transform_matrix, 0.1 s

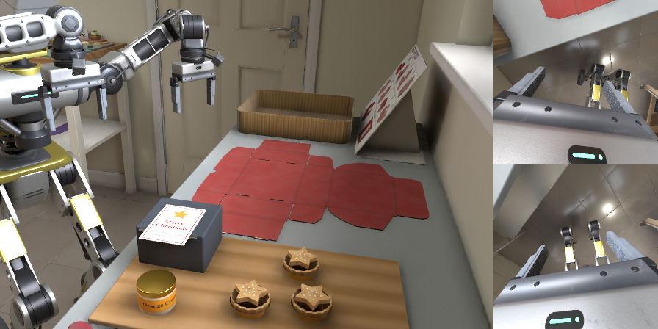R 341 -3 166, 0 0 -100, 0 -100 0, 110. L 318 348 129, 0 0 -100, 0 -100 0, 110. Base. Camera 1270 -419 480, -64 66 -40, 71 70 2
right matrix: 1.000 -0.001 0.001 0.341 -0.001 -1.000 0.001 -0.003 0.001 -0.001 -1.000 0.166; gripper: 0.110
left matrix: 1.000 0.000 0.001 0.318 0.000 -1.000 -0.001 0.348 0.001 0.001 -1.000 0.129; gripper: 0.110
base: 0.000 0.000 0.000

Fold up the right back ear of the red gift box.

right matrix: 1.000 -0.001 0.000 0.342 -0.001 -1.000 0.001 -0.004 0.000 -0.001 -1.000 0.166
left matrix: 1.000 0.000 0.000 0.318 0.000 -1.000 0.000 0.348 0.000 0.000 -1.000 0.129
base: 0.044 -0.001 -0.047
